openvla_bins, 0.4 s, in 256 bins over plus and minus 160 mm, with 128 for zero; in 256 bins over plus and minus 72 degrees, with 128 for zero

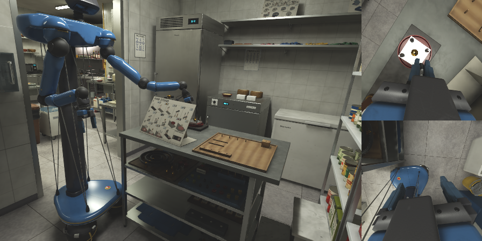R -579 51 1300, 9 97 21, -28 23 -93, 94. L 95 -79 1729, 36 91 20, -13 26 -96, 14. Base. Camera 1383, 5 -96 -26

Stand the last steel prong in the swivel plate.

128 128 128 128 128 128 255 123 158 143 128 125 127 0 128 128 128
